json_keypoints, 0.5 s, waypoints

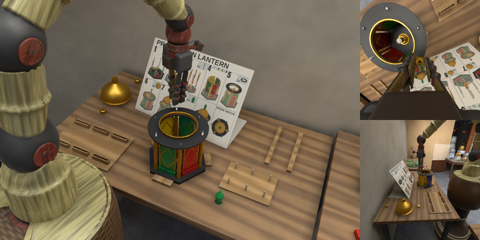R 554 -15 221, 0 1 -100, 30 95 0, 23. Base. Camera -234 -559 929, 64 42 -65, 58 -81 4
{"arm": {"points": [554.3, -15.8, 341.4, 547.6, -35.7, 221.3, 560.7, 5.3, 221.5]}, "base": [0.0, 0.0, 0.000]}

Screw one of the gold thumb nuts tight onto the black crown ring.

{"arm": {"points": [555.9, -20.1, 335.7, 551.3, -37.6, 215.8, 560.5, -3.4, 215.7]}, "base": [0.0, 0.1, 0.000]}
